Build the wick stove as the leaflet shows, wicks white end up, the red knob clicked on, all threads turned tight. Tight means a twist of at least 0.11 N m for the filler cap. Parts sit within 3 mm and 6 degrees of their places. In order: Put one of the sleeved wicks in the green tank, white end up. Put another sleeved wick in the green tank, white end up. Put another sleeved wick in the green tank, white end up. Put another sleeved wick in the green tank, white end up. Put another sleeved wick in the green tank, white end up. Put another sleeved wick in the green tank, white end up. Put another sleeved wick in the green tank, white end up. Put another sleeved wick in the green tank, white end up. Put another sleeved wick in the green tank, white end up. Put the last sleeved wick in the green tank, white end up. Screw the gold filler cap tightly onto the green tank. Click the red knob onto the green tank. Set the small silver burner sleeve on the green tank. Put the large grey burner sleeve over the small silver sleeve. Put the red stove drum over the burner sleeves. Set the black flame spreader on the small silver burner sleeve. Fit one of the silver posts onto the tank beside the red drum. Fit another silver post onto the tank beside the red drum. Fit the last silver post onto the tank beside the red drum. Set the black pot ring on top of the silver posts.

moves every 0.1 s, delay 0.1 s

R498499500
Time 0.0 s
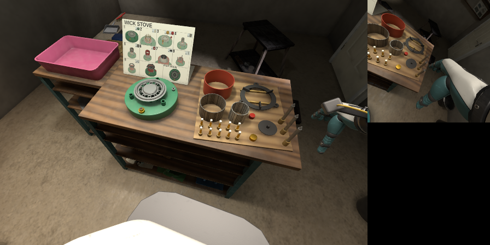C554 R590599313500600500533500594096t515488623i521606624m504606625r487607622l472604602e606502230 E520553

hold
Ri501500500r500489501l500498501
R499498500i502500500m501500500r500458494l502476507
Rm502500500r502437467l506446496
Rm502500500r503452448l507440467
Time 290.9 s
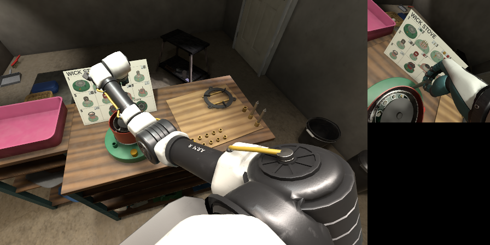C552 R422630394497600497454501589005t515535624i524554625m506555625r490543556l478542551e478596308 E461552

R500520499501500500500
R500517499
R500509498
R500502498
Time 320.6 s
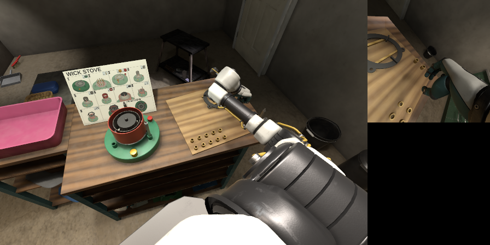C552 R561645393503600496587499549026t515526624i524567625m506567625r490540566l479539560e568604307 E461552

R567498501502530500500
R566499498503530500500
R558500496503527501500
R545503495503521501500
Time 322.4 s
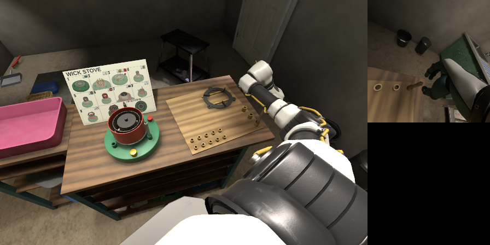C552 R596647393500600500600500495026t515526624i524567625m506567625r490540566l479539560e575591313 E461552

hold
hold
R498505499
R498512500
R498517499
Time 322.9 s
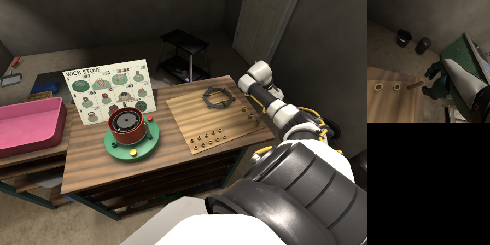C552 R596649394500600500600500495026t515526624i524567625m506567625r490540566l479539560e574591313 E461552

R499517499
R499517498
R499514498
R499508498
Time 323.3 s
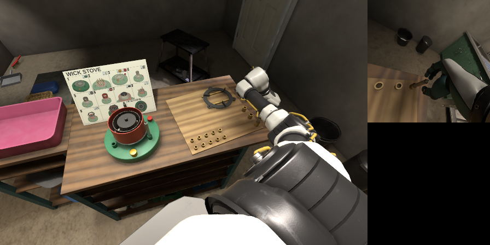C552 R596657394500600500600500495026t515526624i524567625m506567625r490540566l479539560e568597313 E461552

hold
hold
Rt500505500i500495500m500495500
hold
Rt500505500i500495500m500495500
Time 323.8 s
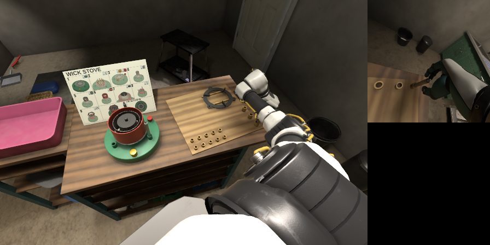C552 R596658394500600500600500495024t515527624i524566625m506566625r490540566l479539560e568597313 E461552

Rt500504500i500495500m500495500
Rt500504500i500495500m500495500
Rt500504500i500495500m500495500
Rt500504500i500495500m500495500
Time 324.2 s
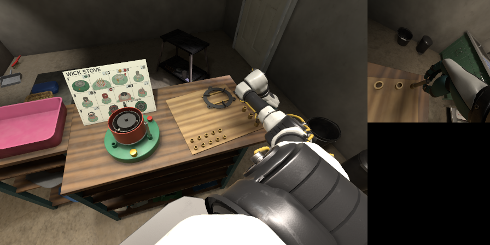C552 R596658394500600500600500495011t515534624i524559626m506559625r490540566l479539560e568597313 E461552

Rt500501500i500498500m500499500
Rt500505498i499498499m500498499r500500499l500500499
Rt501510496i499497498m500497497r500500497l500500497
Rt501513496i499495498m500495497
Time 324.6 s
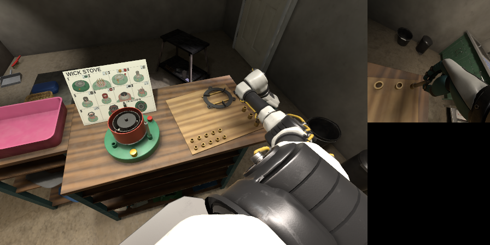C552 R596657394500600500600500495008t515534625i524557626m506557626r490540566l479539559e568597313 E461552

Rr500500497l501500497
Rt500510497i499494498r500500497
Rr500500497l501501498
Rr500500497l500500498
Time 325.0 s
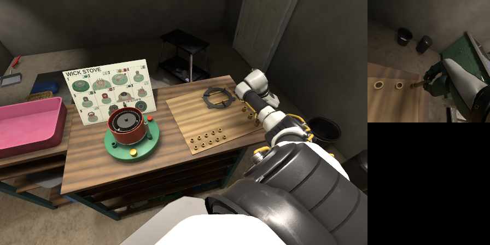C552 R596658394500600500600500495006t516536624i524557625m507557625r490540562l479539556e568597313 E461552

hold
R499492499t501510497m499494498r500501497l500500498
R499483499
R499474499
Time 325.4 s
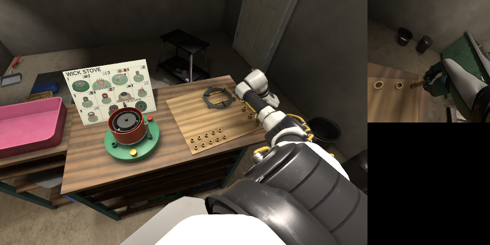C552 R596657394500600500600500495006t516536624i524557625m506557625r490540559l479540553e568597313 E461552

R498470499500499500500r500501499l500501499
R489471502500494500500
R475474508499486500500
R460477511498477500500r499501499l500501499
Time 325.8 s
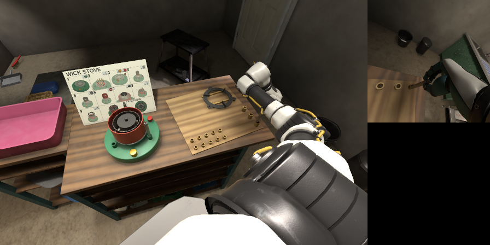C552 R595648394500600500600500497006t516536624i524556625m506557625r490541557l478541552e574592313 E461552

R447479513497471500500
R440480510497468500500
R436482507497467500500
R435483503497467500500
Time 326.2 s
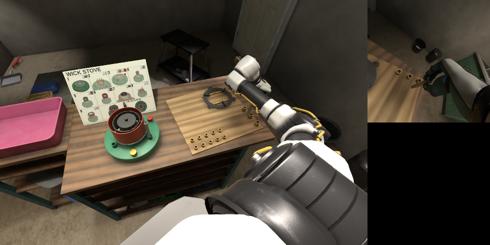C552 R577640399501600497595500532006t516536624i524556625m506557625r490542556l478542551e573594313 E461552

R434484499497467501500
R433484496498467501500
R434483493498467501500
R433484489498467501500
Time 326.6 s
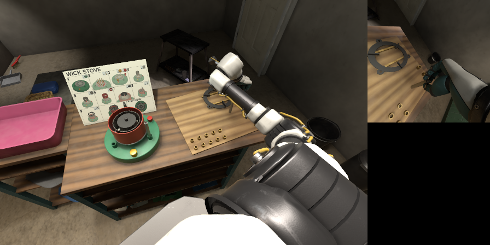C552 R552634399503600494572502569006t516536624i524556625m506557625r490542556l478542551e567600312 E461552

R433483487498466501500
R434484484499467501500
R434483483499467501500
R435484481499467502500
